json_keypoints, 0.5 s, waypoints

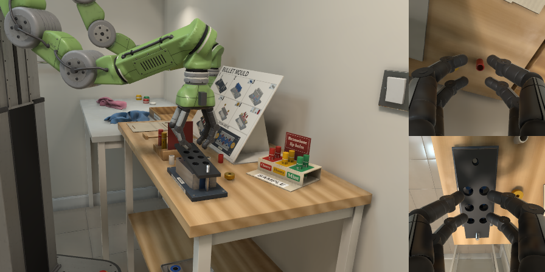R 578 -246 105, 0 0 -100, 87 50 0, 30, tips 18 -24 146, 18 22 146, -18 21 146, -18 -22 146. L 547 425 66, -1 0 -100, -75 67 1, 25, tips 18 21 146, 18 -20 146, -18 -20 146, -18 21 147. Base. Camera 698 -1058 346, -11 96 -26, 99 13 4
{"right": {"points": [578.3, -246.2, 224.9, 556.4, -258.4, 104.9, 600.1, -233.4, 104.9], "thumb": [18.3, -24.5, 146.1], "index": [18.4, 21.8, 145.7], "middle": [-18.4, 21.3, 145.9], "ring": [-18.4, -21.7, 145.8]}, "left": {"points": [548.2, 424.7, 185.7, 530.2, 440.1, 65.9, 563.8, 410.2, 65.5], "thumb": [18.4, 20.8, 146.5], "index": [18.4, -20.2, 146.4], "middle": [-18.4, -20.2, 146.4], "ring": [-18.4, 20.6, 146.5]}, "base": [0.0, 0.0, 0.000]}

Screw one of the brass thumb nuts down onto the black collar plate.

{"right": {"points": [578.4, -246.6, 224.7, 557.4, -258.2, 104.7, 599.1, -234.3, 104.7], "thumb": [18.3, -21.0, 146.3], "index": [18.4, 22.0, 146.8], "middle": [-18.4, 21.8, 146.8], "ring": [-18.4, -22.0, 146.8]}, "left": {"points": [589.0, 403.8, 166.5, 571.4, 418.0, 46.5, 607.7, 390.7, 46.6], "thumb": [18.4, 20.9, 146.5], "index": [18.4, -20.2, 146.1], "middle": [-18.4, -20.2, 146.1], "ring": [-18.4, 20.7, 147.0]}, "base": [-0.1, 0.1, 0.000]}
